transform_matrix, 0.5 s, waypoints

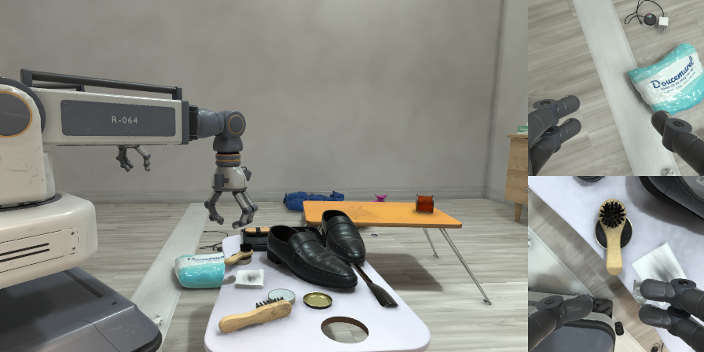R 476 -215 368, 0 -1 -100, 17 -99 1, 36, tips 0 -27 129, 12 27 130, -12 26 131. L 575 388 457, 39 17 -91, 38 -92 -1, 64, tips 0 41 145, 12 -40 147, -12 -40 146. Camera -79 -808 608, 75 65 -14, 66 -76 0
right matrix: 0.985 0.172 0.000 0.476 0.172 -0.985 -0.007 -0.215 -0.002 0.007 -1.000 0.368; gripper: 0.036; thumb: 0.000 -0.027 0.129; index: 0.012 0.027 0.130; middle: -0.012 0.026 0.131
left matrix: 0.839 0.381 0.389 0.575 0.342 -0.925 0.166 0.388 0.423 -0.006 -0.906 0.457; gripper: 0.064; thumb: 0.000 0.041 0.145; index: 0.012 -0.040 0.147; middle: -0.012 -0.040 0.146

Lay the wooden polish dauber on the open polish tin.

done
